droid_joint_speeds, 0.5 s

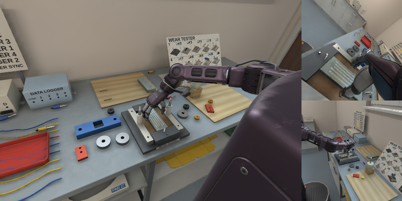R joints 66 41 -83 80 108 -58 -66, 498 -111 62, 0 0 -100, -4 100 0, 68, tips 12 -1 104, 20 80 106, 5 79 106, -8 34 55, -18 33 50. Torso joints 712. Base. Camera 82 148 514, 69 -39 -61, -44 -90 7

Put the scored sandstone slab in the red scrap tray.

[-0.03, -0.04, -0.06, -0.08, 0.04, 0.06, -0.08, 0.27, 0.000, 0.011, 0.000, 0.000, -0.009, 0.000, 0.000, -0.010, 0.000, 0.000, 0.000, 0.000, 0.000, 0.000, 0.000, -0.001, 0.000, 0.000, 0.000]
